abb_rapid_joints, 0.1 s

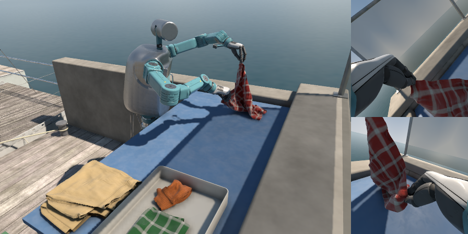R joints 89 67 -85 130 36 -52 99, 533 -189 141, 24 47 -85, 97 -19 17, 0, tips 14 42 124, 22 48 125, 4 44 123. L joints 116 22 -83 88 67 -45 39, 628 -46 345, 37 -32 -87, -66 57 -49, 0, tips 14 -43 124, 21 -49 125, 4 -46 125. Torso joints 228. Base. Camera 396 -1632 752, -11 88 -46, 99 11 -3
T_ROB_R: MoveAbsJ [88.5,67.3,-85.1,130.0,35.9,-52.4,99.1], vmax, fine, tool0;
T_ROB_R: g_MoveTo 0.0;
T_ROB_R: Set_thumb [13.7,42.0,123.9];
T_ROB_R: Set_index [21.5,47.8,124.9];
T_ROB_R: Set_middle [4.3,44.4,123.3];
T_ROB_L: MoveAbsJ [115.6,22.3,-83.4,88.3,66.6,-44.6,39.3], vmax, fine, tool0;
T_ROB_L: g_MoveTo 0.0;
T_ROB_L: Set_thumb [14.3,-43.4,124.3];
T_ROB_L: Set_index [21.0,-48.6,125.1];
T_ROB_L: Set_middle [4.1,-46.2,125.1];
Set_torso [227.6];
Set_base [0.0,0.0,0.0];

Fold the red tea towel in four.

T_ROB_R: MoveAbsJ [90.7,69.8,-84.3,130.5,38.3,-52.2,94.7], vmax, fine, tool0;
T_ROB_R: Set_thumb [19.4,76.0,105.3];
T_ROB_R: Set_index [17.7,23.6,111.4];
T_ROB_R: Set_middle [5.2,36.4,118.3];
T_ROB_L: MoveAbsJ [116.0,22.4,-83.3,89.0,64.8,-45.3,41.3], vmax, fine, tool0;
T_ROB_L: Set_thumb [20.2,-78.9,103.8];
T_ROB_L: Set_index [18.5,-25.2,112.6];
T_ROB_L: Set_middle [5.8,-34.3,117.8];
Set_base [-0.1,-0.2,0.0];
